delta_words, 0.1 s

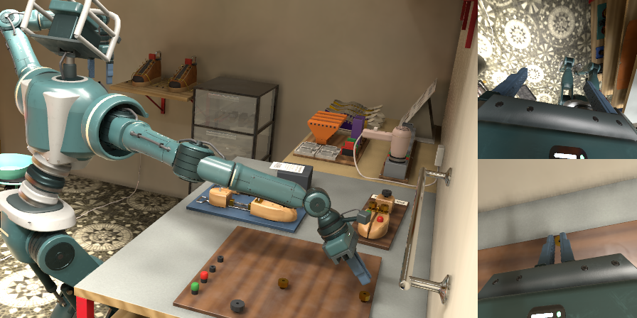R 340 655 1134, 60 77 -22, -32 -2 -95, 12. L -473 412 2006, 0 100 0, 70 0 -72, 110. Base. Camera 728, 2 32 95, 100 -7 0

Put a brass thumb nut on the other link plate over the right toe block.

R right 1 down 8 near 1 tipaway 0 L right 0
